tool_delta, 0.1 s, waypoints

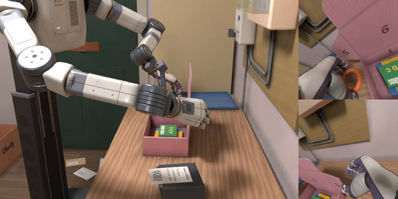R 121 355 867, 8 57 82, 99 1 -10, 30, tips 15 25 124, 21 69 125, 4 70 125, -13 70 121, -27 72 109. L 74 439 1241, 4 100 1, -99 4 -11, 70, tips 15 -4 124, 21 -89 125, 4 -89 125, -12 -83 122, -26 -81 111. Base. Camera 1331, -1 34 94, 100 2 0

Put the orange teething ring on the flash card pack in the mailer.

R500500500500500500501t500500500i500500500m500499500r500501500l500500500 L601525507500501520485t501486500i500507500m500507499r500500500l499496498 B500499500
